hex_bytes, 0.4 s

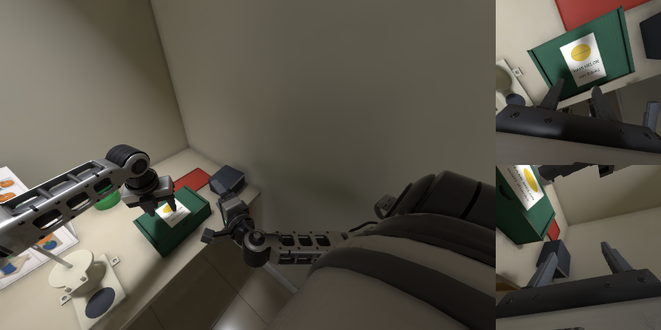R -94 407 341, -54 12 83, -7 -99 10, 80. L -258 430 303, -2 99 12, 96 -1 28, 52. Base. Head -38 40. Camera 579, 0 64 77, 100 0 0

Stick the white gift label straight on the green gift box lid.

80080080080080080045E6F95BA60A8127F680338D800800800800800
